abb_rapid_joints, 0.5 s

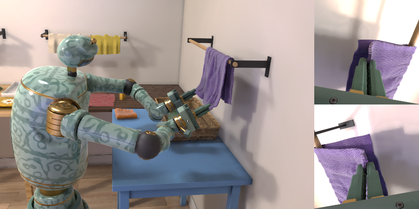R joints 94 28 -100 99 -13 -99 51, 674 -107 300, 87 -1 50, 50 1 -87, 4. L joints 91 31 -97 100 -18 -94 48, 673 118 298, 86 -1 51, -51 1 86, 3. Torso joints 235. Base. Camera 258 -1242 715, 16 93 -33, 99 -16 4
T_ROB_R: MoveAbsJ [94.0,28.2,-100.1,99.2,-13.0,-98.8,50.7], vmax, fine, tool0;
T_ROB_R: g_MoveTo 4.5;
T_ROB_L: MoveAbsJ [90.8,30.9,-96.5,100.0,-18.5,-94.1,47.7], vmax, fine, tool0;
T_ROB_L: g_MoveTo 3.1;
Set_torso [234.6];
Set_base [0.0,0.0,0.0];

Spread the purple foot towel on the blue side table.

T_ROB_R: MoveAbsJ [94.5,33.7,-94.1,118.2,-2.3,-106.1,40.1], vmax, fine, tool0;
T_ROB_R: g_MoveTo 0.0;
T_ROB_L: MoveAbsJ [92.1,36.4,-92.0,119.3,-6.1,-101.9,37.6], vmax, fine, tool0;
T_ROB_L: g_MoveTo 0.0;
